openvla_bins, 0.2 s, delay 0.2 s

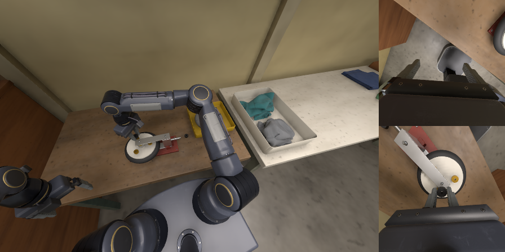R -269 49 631, 0 59 81, -36 75 -55, 24. L -419 261 449, 0 59 81, 73 -55 41, 110. Base. Camera 1508, 0 -59 -80

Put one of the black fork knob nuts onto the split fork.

128 134 137 128 128 128 0 128 128 128 128 128 128 255 128 128 128
